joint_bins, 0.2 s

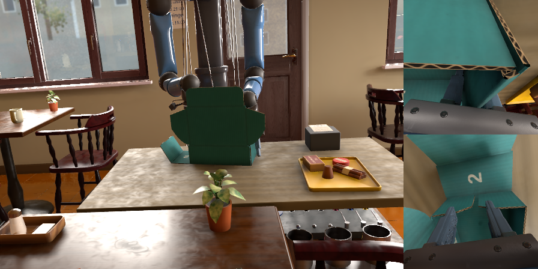R joints -24 2 98 -3 -96 -55, 437 -68 86, 9 -1 -100, -97 20 -9, 52. L joints -10 -5 91 -9 -57 -2, 505 171 31, 50 5 -86, 21 96 17, 27. Torso joints 743. Base. Camera 1863 85 484, -96 -8 -26, -6 100 -7

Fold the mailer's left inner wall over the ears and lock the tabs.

128 129 127 128 128 128 141 128 130 123 128 131 129 73 128 128 128 128
